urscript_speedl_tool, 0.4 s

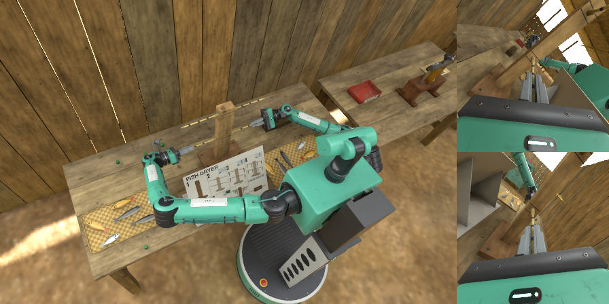R 228 1279 1015, -88 1 -47, -31 -77 56, 5. L -92 1280 846, 88 0 47, 36 -65 -67, 5. Base. Camera 1481, 6 84 54, 100 -8 0

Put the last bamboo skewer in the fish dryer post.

speedl(in_tool([-0.001, -0.001, 0.052, 0.00, 0.00, 0.00]), a=5) # right
rq_move(255) # right
speedl(in_tool([-0.001, -0.001, 0.051, 0.00, 0.00, 0.00]), a=5) # left
rq_move(255) # left
set_base([0.000, 0.000, 0.000])
